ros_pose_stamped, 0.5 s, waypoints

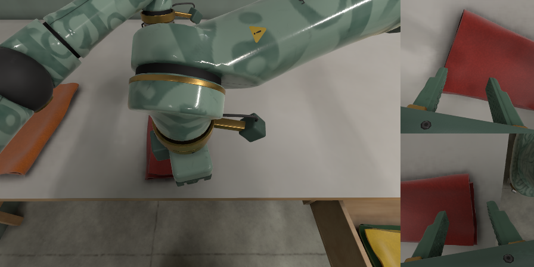R 388 22 859, 14 2 -99, -96 -22 -14, 53. L 628 82 858, -15 -3 -99, -96 -23 16, 53. Base. Head 0 54. Camera 235 0 1164, 58 0 -81, 0 -100 0
right_pose: {position: {x: 0.3877, y: 0.0217, z: 0.8586}, orientation: {x: -0.781, y: 0.620, z: -0.047, w: 0.051}}
right_gripper: {position: 0.0527}
left_pose: {position: {x: 0.6281, y: 0.0819, z: 0.8584}, orientation: {x: 0.783, y: -0.617, z: -0.052, w: 0.059}}
left_gripper: {position: 0.0532}
base: {forward: 0.0000, left: 0.0000, turn_left: 0.000}
head: {pan: -0.001, tilt: 0.948}

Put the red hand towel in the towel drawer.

right_pose: {position: {x: 0.3959, y: 0.0465, z: 0.8473}, orientation: {x: -0.737, y: 0.671, z: -0.055, w: 0.059}}
left_pose: {position: {x: 0.6413, y: 0.0730, z: 0.8474}, orientation: {x: 0.739, y: -0.668, z: -0.057, w: 0.061}}
base: {forward: 0.0002, left: 0.0002, turn_left: 0.000}
head: {pan: -0.001, tilt: 0.950}
